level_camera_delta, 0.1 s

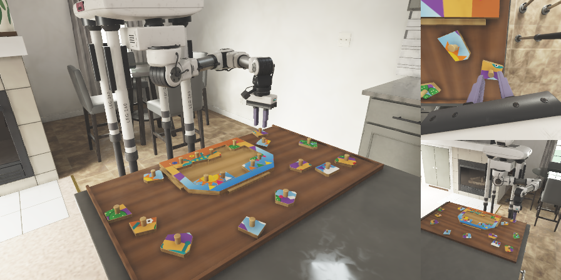R 188 385 1018, 0 100 0, -75 0 66, 29. Base. Camera 1358, -1 40 91, 100 4 0

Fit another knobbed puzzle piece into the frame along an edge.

R500514500 B500500500
